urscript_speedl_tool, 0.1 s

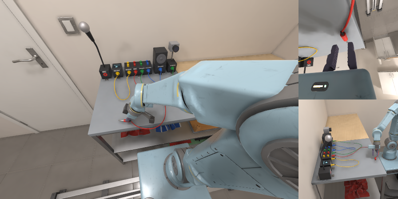R -105 429 253, -47 88 3, -4 1 -100, 25. Camera 475, 0 75 66, 100 0 0

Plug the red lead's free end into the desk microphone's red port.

speedl(in_tool([0.004, 0.001, 0.072, 0.05, 0.00, 0.07]), a=5)
rq_move(165)
